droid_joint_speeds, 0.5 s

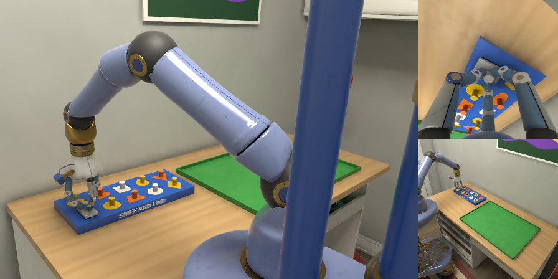R joints -27 49 -18 81 17 53 6, 595 153 56, 0 -1 -100, 100 -4 0, 10, tips 0 -12 146, 11 7 146, -12 7 146. Torso joints 470. Base. Camera -253 523 553, 68 -66 -32, -68 -73 5

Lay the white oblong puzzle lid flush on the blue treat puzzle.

[0.01, 0.02, 0.01, -0.03, 0.00, 0.00, -0.02, 1.00, 0.000, 0.000, 0.000, 0.000, 0.000, 0.000, 0.000, 0.000, 0.000, 0.000, 0.000, 0.000, 0.000]
